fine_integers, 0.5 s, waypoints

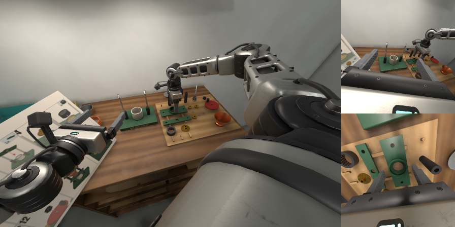R 458 -429 60, 0 0 -100, 88 -47 0, 72. L 431 -88 241, 63 -76 -17, -77 -64 0, 106. Base. Head -44 44. Camera 99 -57 501, 52 -50 -69, -70 -72 0
45837,-42853,6025,-26964,-16100,-28,7213,43092,-8811,24098,18650,-8657,15686,10577,0,0,0,-7685,7677

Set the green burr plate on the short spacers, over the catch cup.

45739,-42855,3036,-26960,-16105,-20,7213,43095,-8833,24089,18652,-8657,15684,10577,-2,0,6,-7677,7673
